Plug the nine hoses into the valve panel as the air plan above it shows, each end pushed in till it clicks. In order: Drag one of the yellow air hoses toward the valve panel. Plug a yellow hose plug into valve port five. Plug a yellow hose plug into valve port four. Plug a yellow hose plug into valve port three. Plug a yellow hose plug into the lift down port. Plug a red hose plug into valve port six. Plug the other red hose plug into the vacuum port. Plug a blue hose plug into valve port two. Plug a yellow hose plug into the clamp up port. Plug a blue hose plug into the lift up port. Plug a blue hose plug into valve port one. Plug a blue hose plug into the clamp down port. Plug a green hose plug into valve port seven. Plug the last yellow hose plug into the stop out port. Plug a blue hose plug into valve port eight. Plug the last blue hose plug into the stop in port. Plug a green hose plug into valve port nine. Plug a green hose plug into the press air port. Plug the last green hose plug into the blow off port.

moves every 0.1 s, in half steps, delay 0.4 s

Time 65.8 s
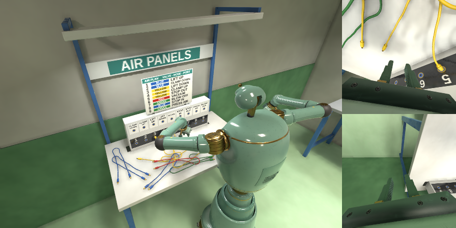C533 R693716569472590533425501434031e742653489 L529736534525590536418500557031e482677450

L509504500
hold
hold
L497524499
L496548500
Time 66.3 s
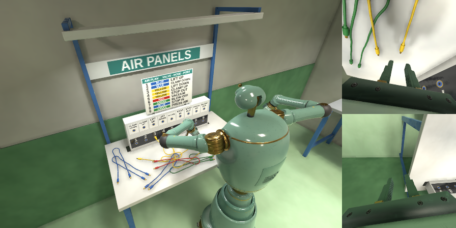C533 R693716569472590533425501434031e742653489 L547744534534590527438500578031e488683459

L496554500502498499500
L496552500e507520497
L496546500
L497540499500500500500
L500534500
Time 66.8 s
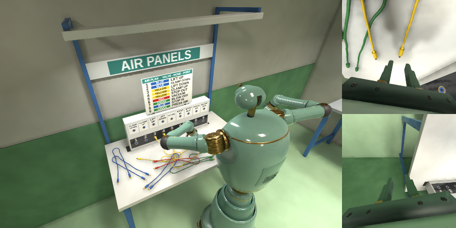C533 R693716569472590533425501434031e742653489 L546751535534590528437500578031e489686459

L500528500
L500516500
hold
hold
L499502498500500500469
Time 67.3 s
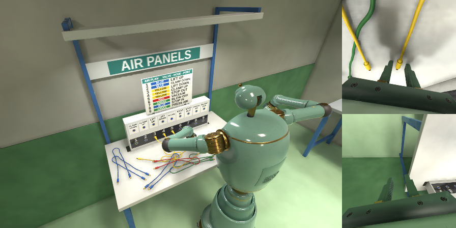C533 R693716569472590533425501434031e742653489 L546763535534590528437500578031e491692459

hold
hold
hold
L501484497
L500452496499496498500
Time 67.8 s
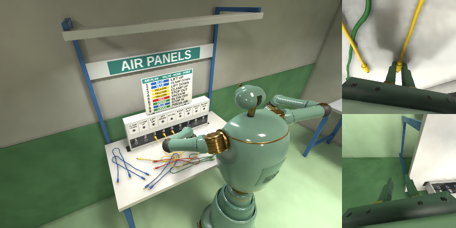C533 R693716569472590533425501434031e742653489 L546764535534590528437499578014e492693459

L492420497500486500500
L481402493500472500500
L473398488500462500500
L467396486498456501500
L458400486498452501500
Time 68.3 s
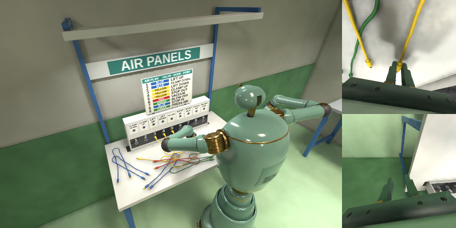C533 R693716569472590533425500434031e742653489 L545757534534589529435500576013e490691458

L442406489500450500500
L424418493500450500500
L411432497500450500500
L403442500500450500500
L397448501500450500500
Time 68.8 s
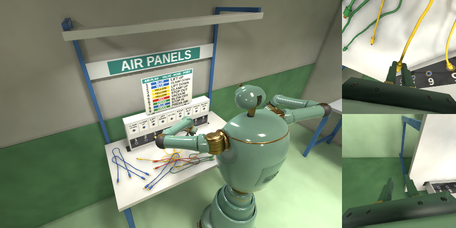C533 R693716569472590533425500434031e742653489 L536729531520589540410500544013e483676451

L395454502498450501500
L395458506498450501500
L396466517501452502500
L397478530501452502500
L415488539501462502500
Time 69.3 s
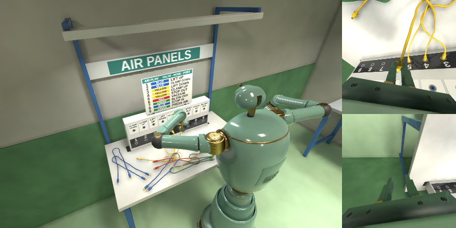C533 R693716569472590533425500434031e742653489 L510712531500589545400501498013e479666441

L442496546501480502500
L469498538501492502500
L489498518
hold
L502500499
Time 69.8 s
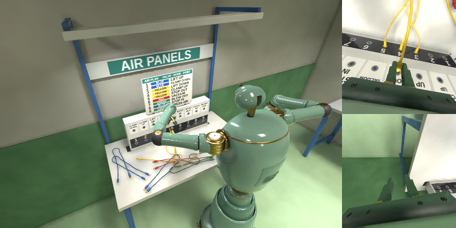C533 R693716569472590533425501434031e742653489 L485706537483590541408501460013e479662443

hold
hold
hold
L503498501
hold
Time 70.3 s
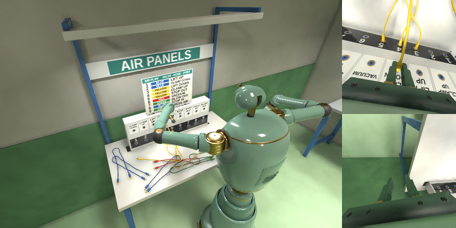C533 R693716569472590533425501434031e742653489 L481706542481589541410500457013e480662448

hold
hold
L499512503e501498506
L496524506
L495524509
L496520511500498500500
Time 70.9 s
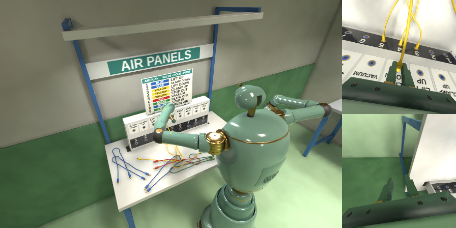C533 R693716569472590533425501434031e742653489 L481706542481589541410500457013e480662448

L495512509
L495504509
L496500511
L496498511
L494498511
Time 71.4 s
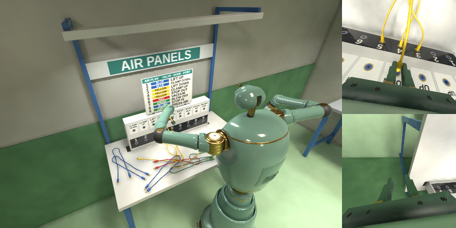C533 R693716569472590533425501434031e742654488 L480711544481589540410500457013e481663450

L492498512
L493498514
L492498517
L492498517
L491498519
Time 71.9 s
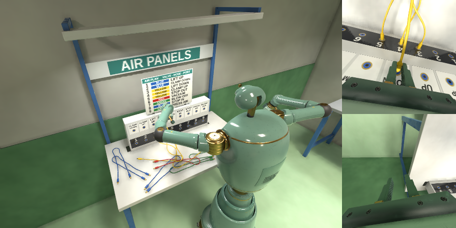C533 R693716569472590533425501434031e742654488 L479712547481590540410500456013e481664453

L492498517
hold
hold
hold
hold
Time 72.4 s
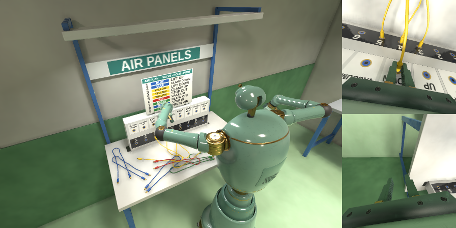C533 R693715569472590533425501434031e742654489 L478712550481590539410500456013e483664456

L499498503
L503500497
L504498494
hold
hold
hold
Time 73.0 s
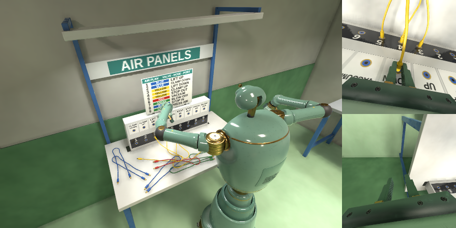C533 R693715569472590533425501434031e742654488 L478712550481590539410500456013e483664456

L503498497500502500518
hold
hold
hold
L501496497
